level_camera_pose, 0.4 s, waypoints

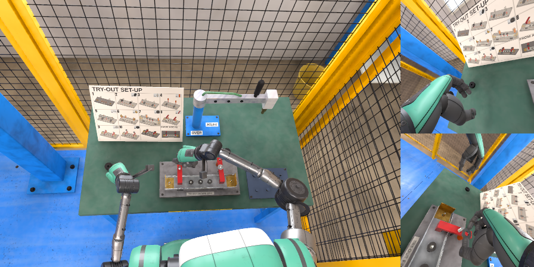R 28 1204 436, 0 100 -1, -98 0 20, 10, tips 17 29 107, 18 64 108, 7 44 66, -10 42 58, -21 41 53. L -224 1167 363, 0 100 0, 62 1 -79, 33, tips 15 -23 125, 23 -71 125, 6 -71 126, -10 -40 66, -21 -39 59. Base. Camera 1336, 7 89 44, 100 -8 0
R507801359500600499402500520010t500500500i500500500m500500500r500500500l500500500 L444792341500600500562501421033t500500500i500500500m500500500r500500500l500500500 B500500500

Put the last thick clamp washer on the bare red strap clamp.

R501806359499600500402499520000t500504499i500496499m500500501 Lr500500499
